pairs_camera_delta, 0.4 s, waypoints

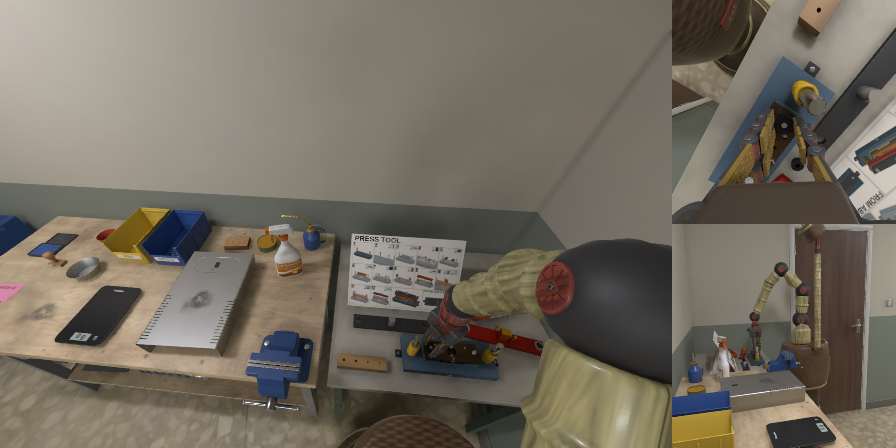R 309 391 778, 0 74 68, -51 -58 63, 27. Base. Camera 1752, 0 -73 -68

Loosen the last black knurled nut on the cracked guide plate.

position x=+1 y=-1 z=+0 rotation rx=+0.4 ry=-3.9 rz=-3.9 grip=+15 | base forward=+0 left=+0 turn_left=+0.0
